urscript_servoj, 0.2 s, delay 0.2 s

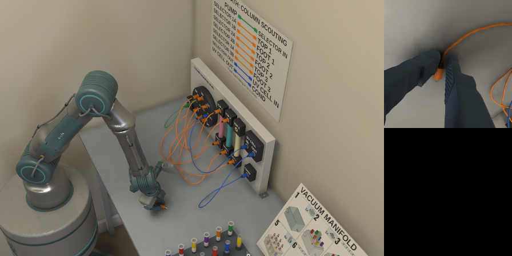R joints 44 32 136 80 19 -57, 371 -219 16, 31 14 -94, 85 39 34, 14. Torso joints 161. Base. Camera -201 -1169 1451, 44 58 -69, 79 -61 0
servoj([0.7675, 0.5611, 2.3813, 1.3991, 0.3279, -0.9908])
rq_move(215)
set_torso([0.161])
set_base([0.000, 0.000, 0.0000])

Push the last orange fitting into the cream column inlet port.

servoj([0.7637, 0.5830, 2.3747, 1.4309, 0.3258, -1.0246])
rq_move(216)
set_base([0.000, 0.000, 0.0001])
